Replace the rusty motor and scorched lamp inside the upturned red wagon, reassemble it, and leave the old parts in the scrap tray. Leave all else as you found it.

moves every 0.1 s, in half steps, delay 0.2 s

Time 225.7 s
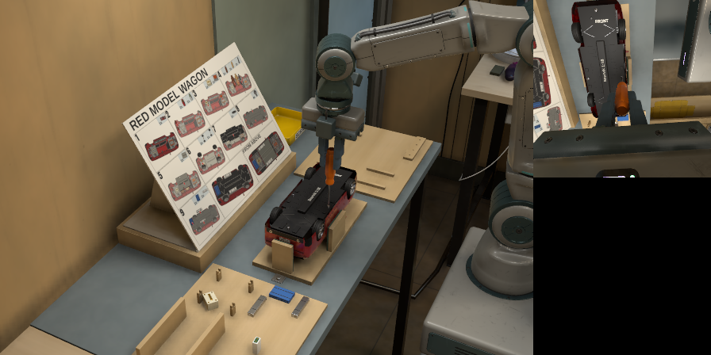C535 R529699543500600500597500477017e615624532

R502504499502376499500
R500504500499374498500
R500504500499374498500
R500504500500374500500
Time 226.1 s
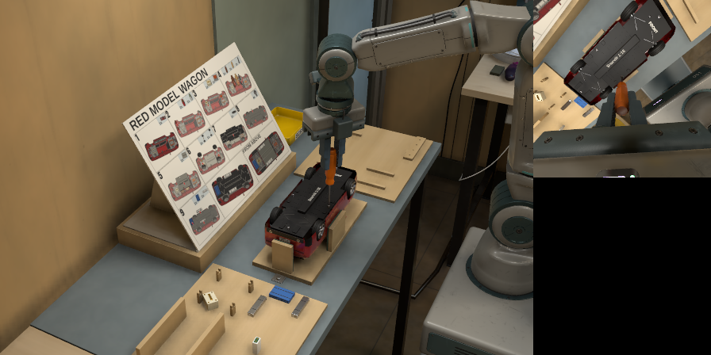C535 R530699543500600501579500561017e616624532

R501504502500374500500
R501504502500376500500
R498504501500376500500
R498504501500374500500
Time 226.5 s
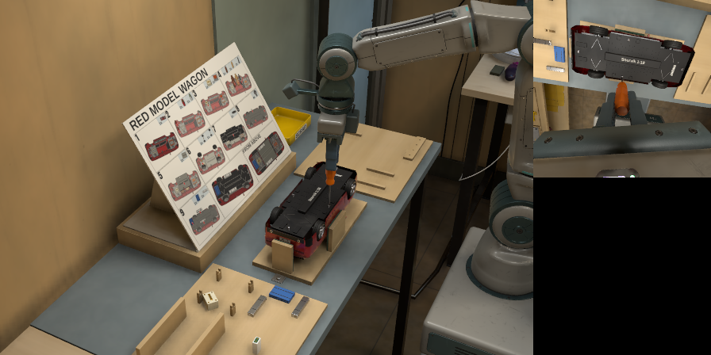C535 R530699543500600500501500600017e616624532

R498504501500374500500
R498504501500376500500
R498504501501376502500
R498504501500374500500
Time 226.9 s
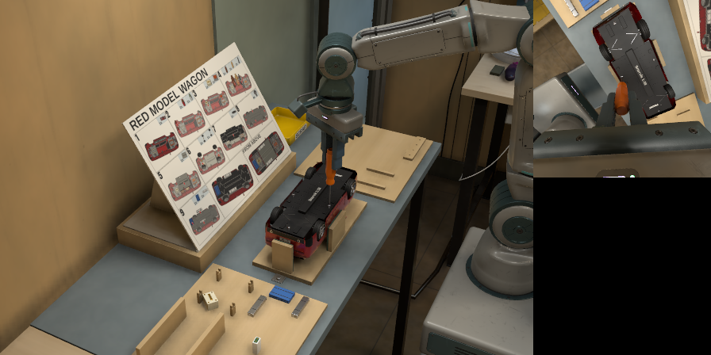C535 R530699544500600500430500571017e616624532

R497504500502374499500
R496504501502374499500
R497504500500374500500
R497504500500376500500
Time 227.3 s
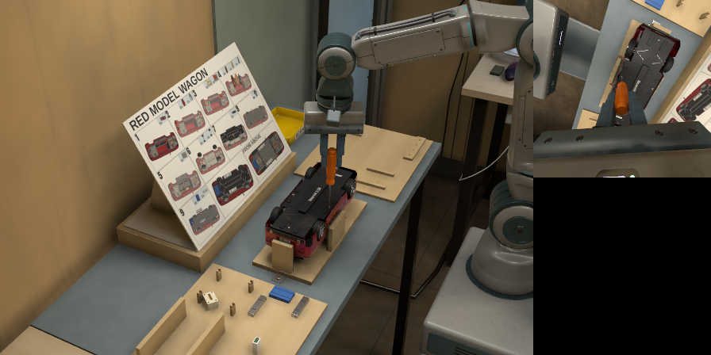C535 R529699544500600500401500490017e616624532

R497504500501384502500
R497504500500424500500
R500504500500470500500
hold
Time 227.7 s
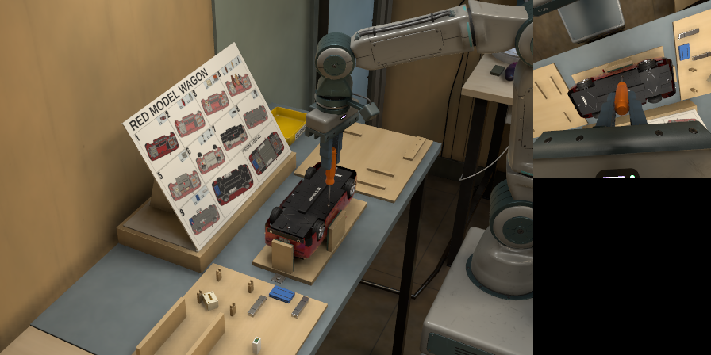C535 R529699544500600500444500417017e615624533

R500504500
R500502500500498500500
R500492500
R501482502500500500500
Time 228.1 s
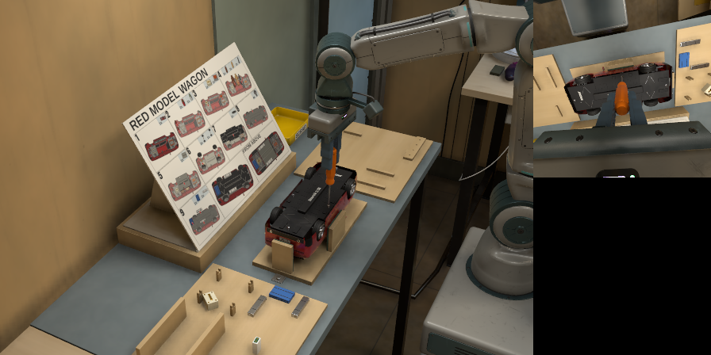C535 R529699544500600500445500416017e615624533

R507480512500510500500
R519484526500526500500
R533492548500548500500
R547496568500568500500
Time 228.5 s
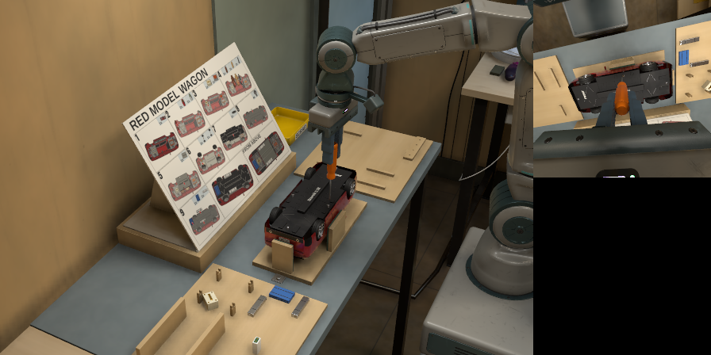C535 R531695546500600500439500421017e617624532

R560500583500582500500
R566500591500590500500
R567502592500594500500
R566504594500594500500
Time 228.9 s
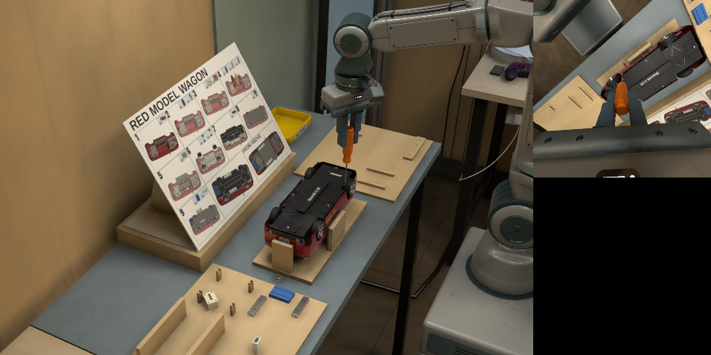C535 R540695560500600500409500459017e622624531

R566510594500594500500
R566516594500594500500
R566522594500594500500
R566528594500594500500
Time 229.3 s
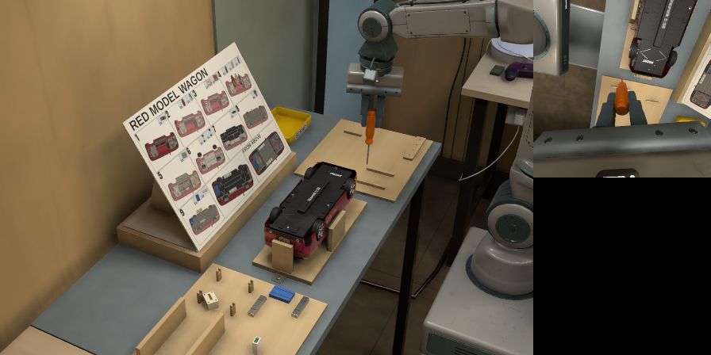C535 R554697580500600500404500527017e627624530

R566532594500594500500
R566534594500594500500
R566534594500594500500
R566534594502594499500
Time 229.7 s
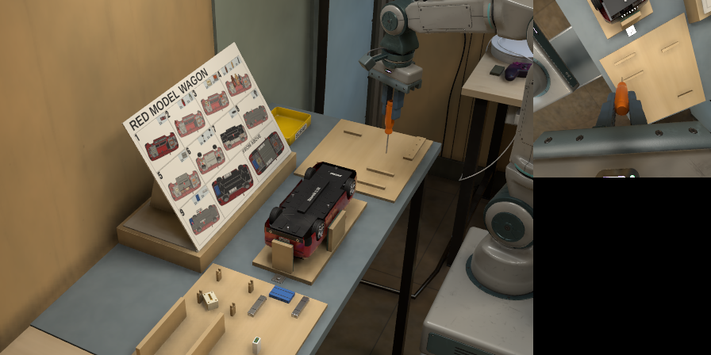C535 R568703600499600500444500583017e624624533

R564532592502592499500
R562532589500590500500
R554534577500578500500
R543536563502562499500
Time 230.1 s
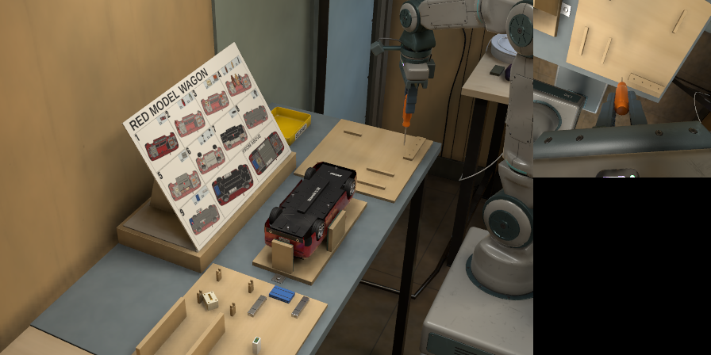C535 R584711622500600500517500599017e616625544

R526534538502538499500
R511530517500516500500
R504520505501504502500e488502504
hold
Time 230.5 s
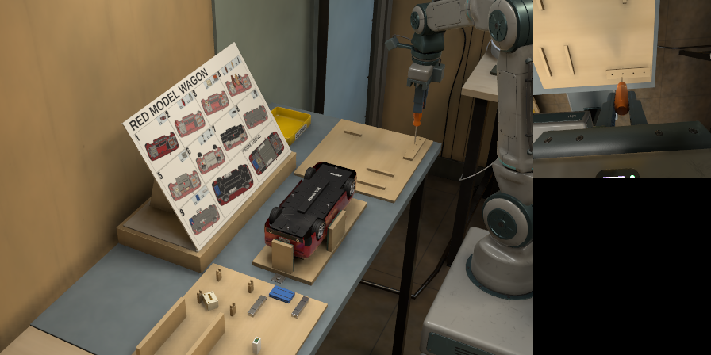C535 R590717631500600500546500589017e612627551

R499500498500500500500
hold
R500500500
R499504498
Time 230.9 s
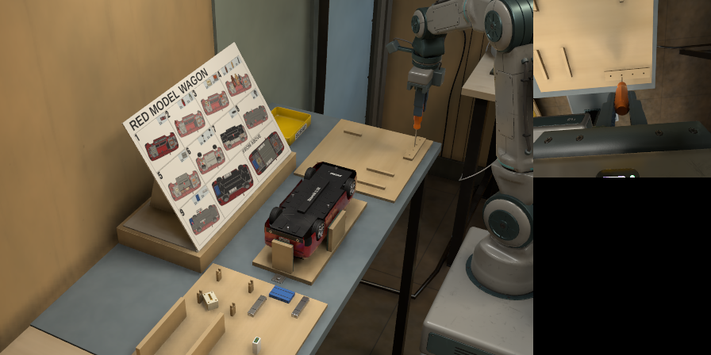C535 R590719631500600500547500588017e611627552

R497508500
R497512500
R499512498
R499510498
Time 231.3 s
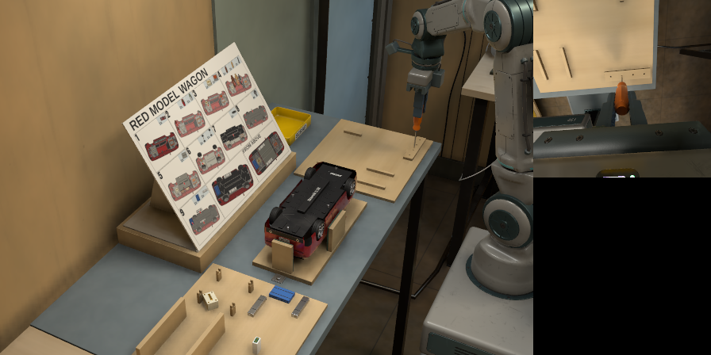C535 R590721631500600500547500588017e610627552

R500500500
hold
hold
hold
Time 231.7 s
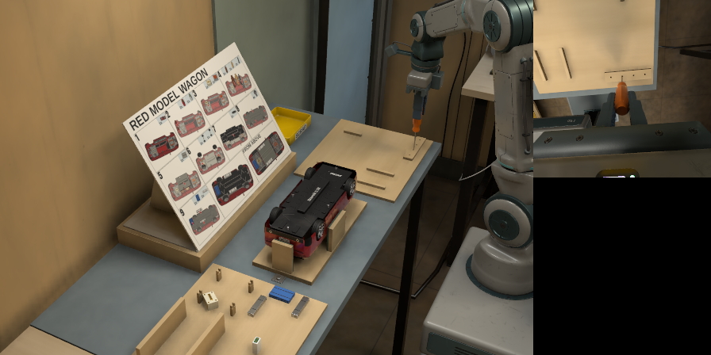C535 R590721631500600500547500588017e610627552

hold
hold
R500492500
R500486500
R500488500
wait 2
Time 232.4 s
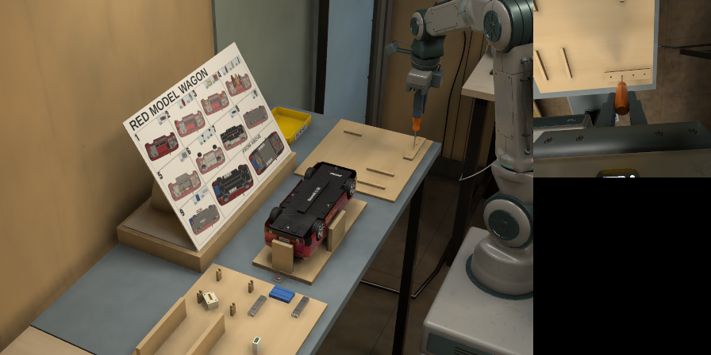C535 R590719631500600500547500588017e611627552

hold
R500502500
R500508500502502499500
R500512500
R502512499
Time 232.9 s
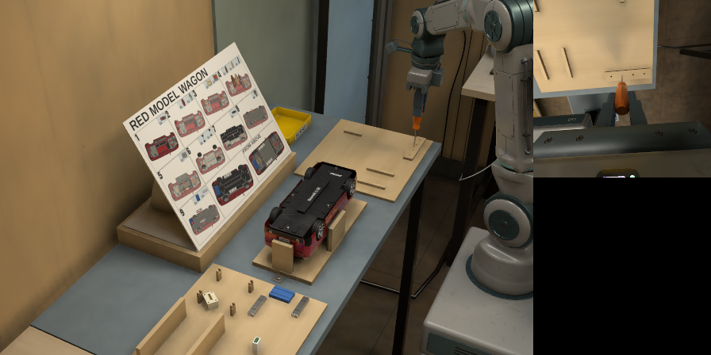C535 R590719631500600500547500588017e610627552

R500510500
R500500500
hold
hold
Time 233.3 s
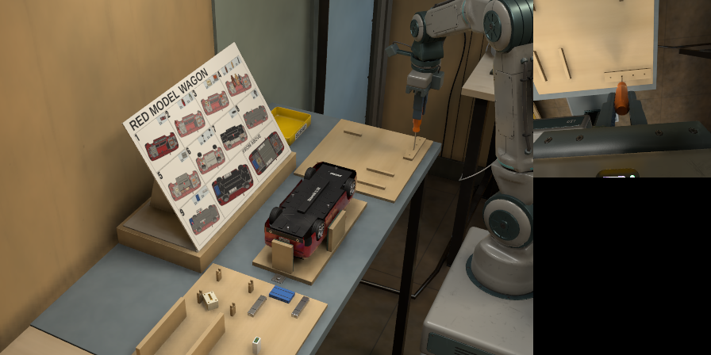C535 R590721631500600501548499588017e610627552

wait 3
R501494502498498501500
R501488502
R501490502
hold
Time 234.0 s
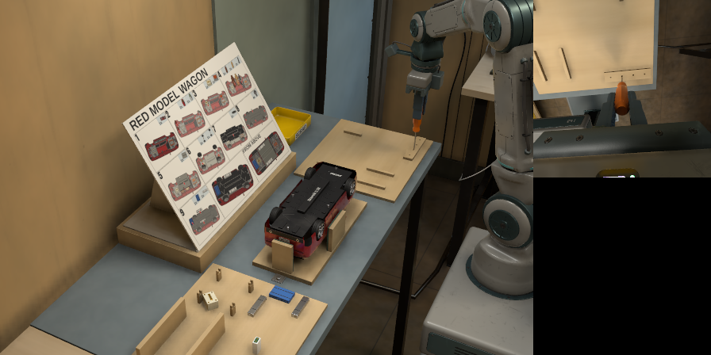C535 R590721631500600500547500588017e610627552

R500498500
hold
R500500500
R500506500
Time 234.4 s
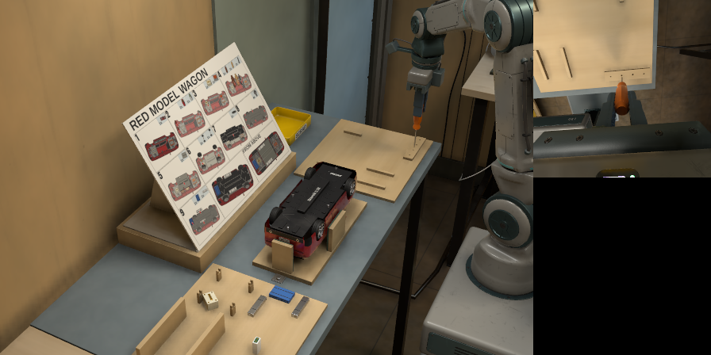C535 R590719631500600500547500588017e611627552

R499510498
R499512498
R500512500
R500508500
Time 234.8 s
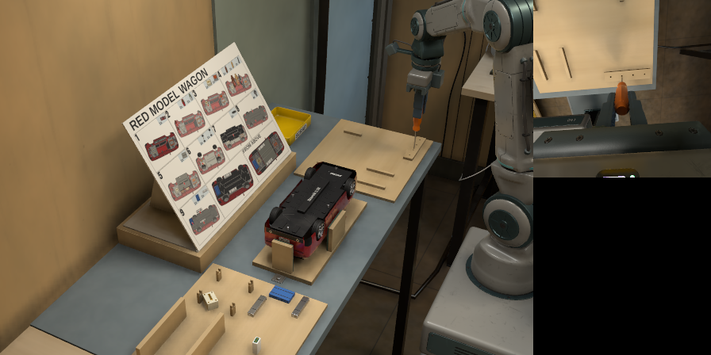C535 R590721631500600500547500588017e610627552

R500500500
hold
hold
hold
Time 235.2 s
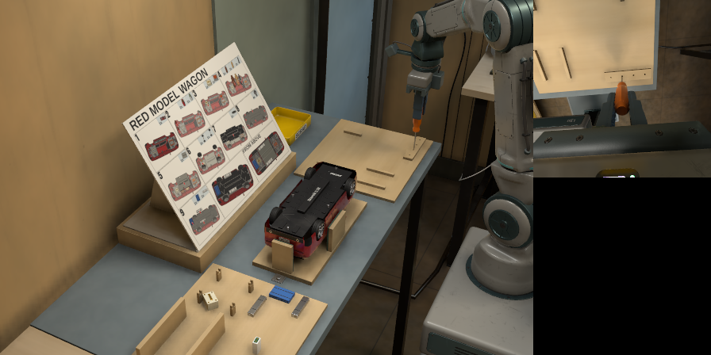C535 R590721631500600500547500588017e610627552

hold
hold
R501494502
R501488502
R501488502
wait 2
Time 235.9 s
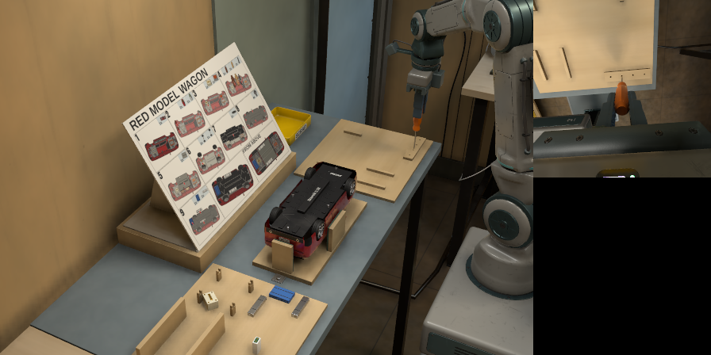C535 R590720631500600500547500588017e611627552

hold
R500502500
R499508498
R499512498
R499512498
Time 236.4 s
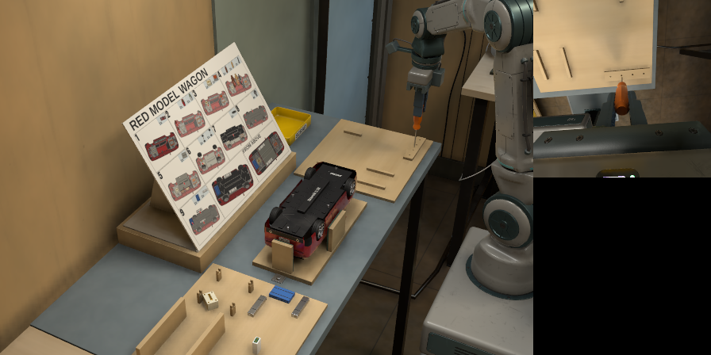C535 R590720631500600500547500588017e610627552

R500510500
R500500500
hold
hold
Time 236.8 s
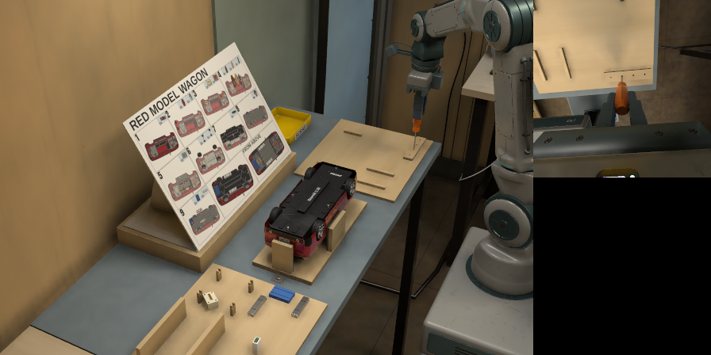C535 R590721631500600500547500588017e610627552

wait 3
R500494500500502500500
R501488502
R501488502
hold
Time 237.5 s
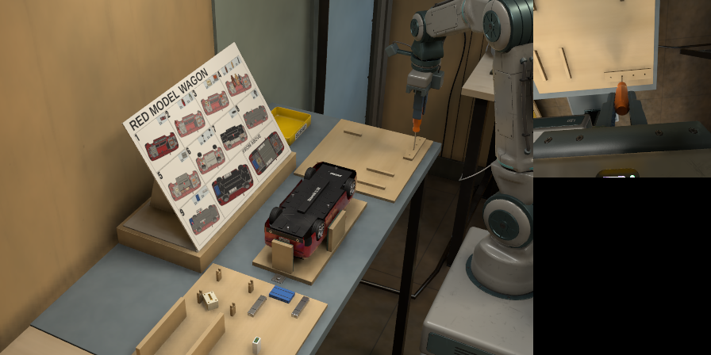C535 R590720631500600500548500588017e610627552

hold
hold
R499502498
R499508498
R499512498
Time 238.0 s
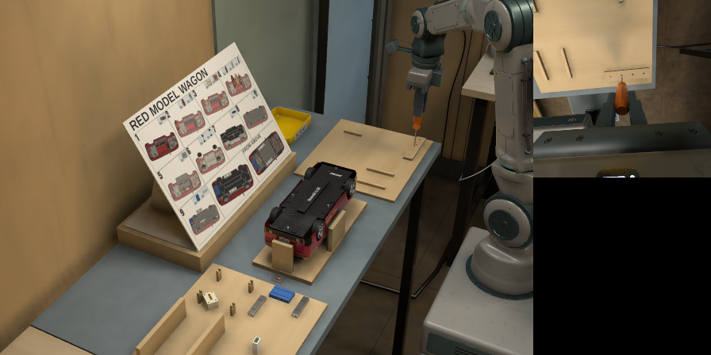C535 R590719631500600500548500588017e611627552

R499512498
R500510500
R500500500
hold
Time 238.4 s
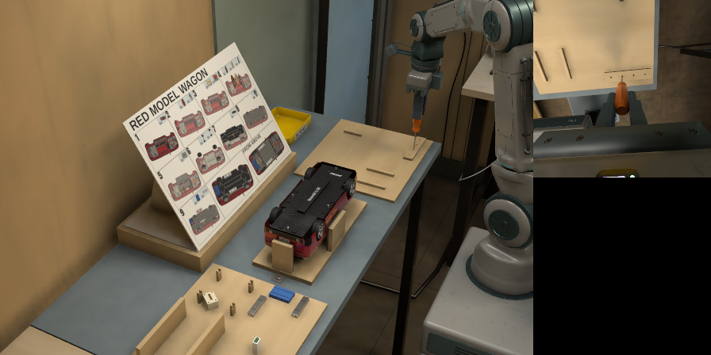C535 R590721631500600500548500588017e610627552

hold
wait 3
R498498501
hold
hold
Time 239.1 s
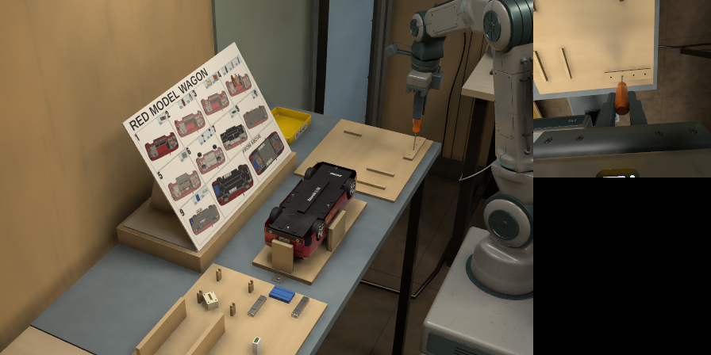C535 R590721631500600500548500588017e610627552

R500498500
hold
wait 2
R501506502
R501510502
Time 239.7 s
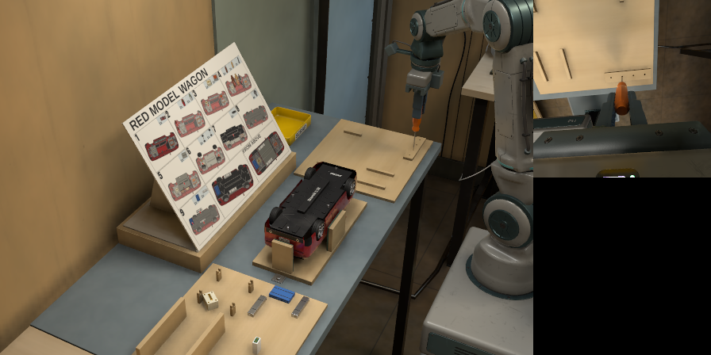C535 R589721631500600500548500588017e610627552

R500512500
R502508499
hold
R502502499500500497500
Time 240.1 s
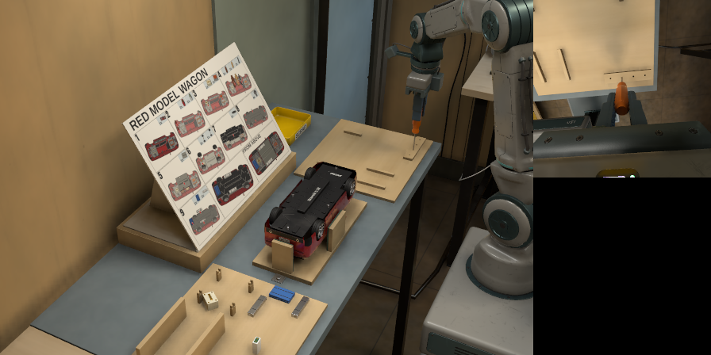C535 R590723631500600500548500588017e610627553

hold
hold
R495500504494500492500
R489502506490500485500
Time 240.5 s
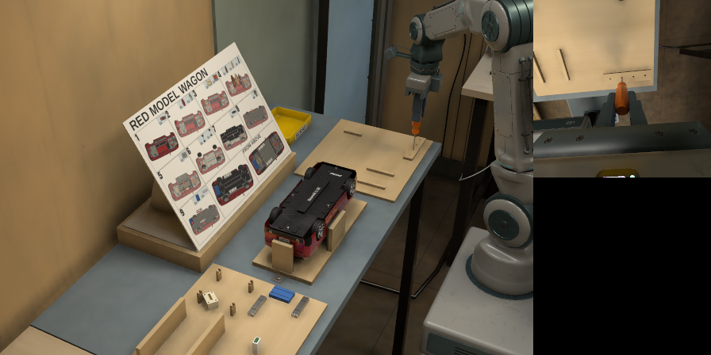C535 R589723631500600501548499588017e610627553

R482502509488500479500
R482502509490500478500
R483502508491500479500
R485502507492500483500
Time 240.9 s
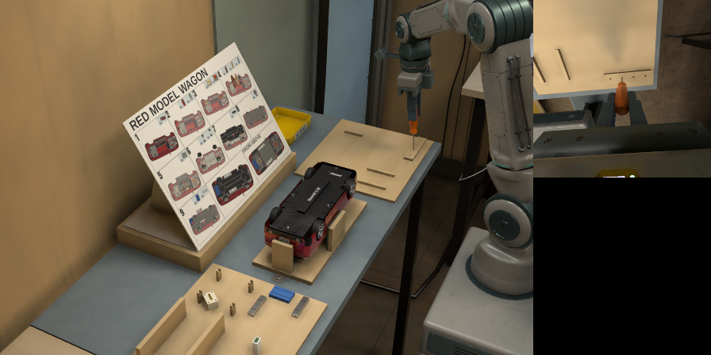C535 R587723633514599493548500588017e602630559

R493502503495500491500
R497502503499500498515
R500500500
hold
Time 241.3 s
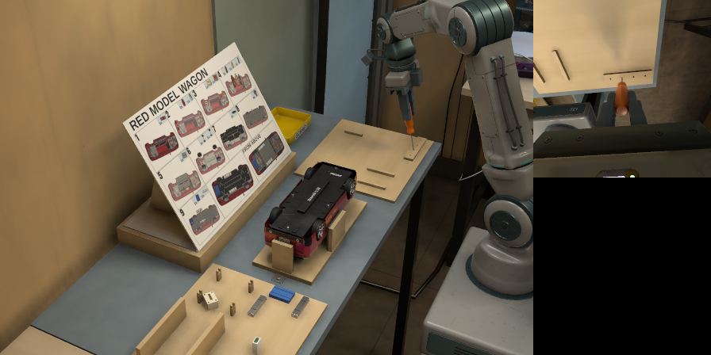C535 R585723633521597489548500588029e597633562

hold
hold
hold
hold
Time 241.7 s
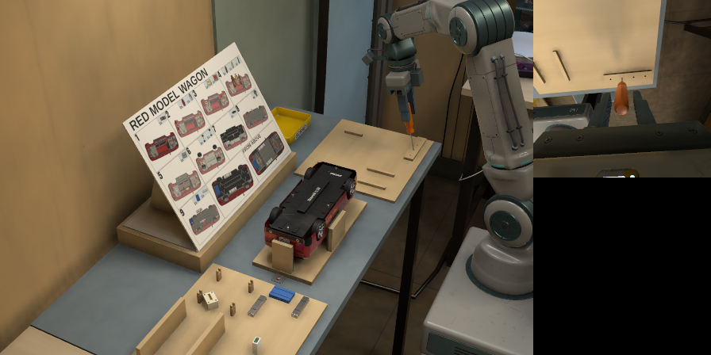C535 R585723633521597489548500588032e598633562

hold
R497482503
R493464503
R488444504
